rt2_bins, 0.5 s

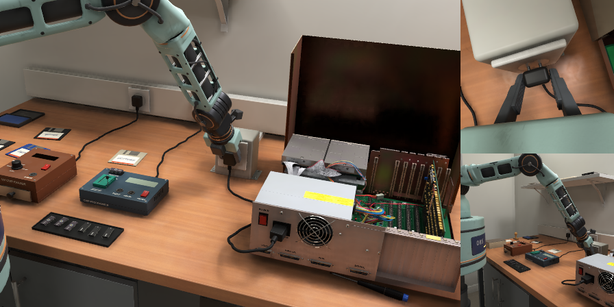R 757 183 71, 44 36 -82, 63 -77 0, 38. Camera 183 -870 646, 43 80 -42, 89 -46 4

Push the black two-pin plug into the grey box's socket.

0 127 128 128 127 128 138 171
